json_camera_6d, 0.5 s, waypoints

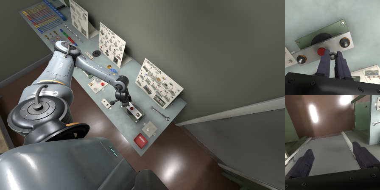R 495 370 199, 0 36 93, -71 -66 25, 94. L -127 71 787, 0 36 93, -20 -91 35, 16. Base. Head 45 69. Camera 930, 0 -36 -93
{"right": {"position": [0.495, 0.370, 0.199], "rotation": [-0.706, 0.660, -0.255, -0.708, -0.659, 0.254], "gripper": 0.094}, "left": {"position": [-0.127, 0.071, 0.787], "rotation": [-0.980, 0.188, -0.068, -0.200, -0.915, 0.351], "gripper": 0.016}, "base": [0.000, 0.000, 0.000], "head": [0.784, 1.200]}

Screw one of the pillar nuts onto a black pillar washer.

{"right": {"position": [0.495, 0.370, 0.199], "rotation": [-0.707, 0.660, -0.256, -0.708, -0.659, 0.256], "gripper": 0.094}, "left": {"position": [-0.153, 0.044, 0.805], "rotation": [-0.967, 0.238, -0.089, -0.254, -0.903, 0.347], "gripper": 0.012}, "base": [0.000, 0.000, 0.000], "head": [0.781, 1.200]}
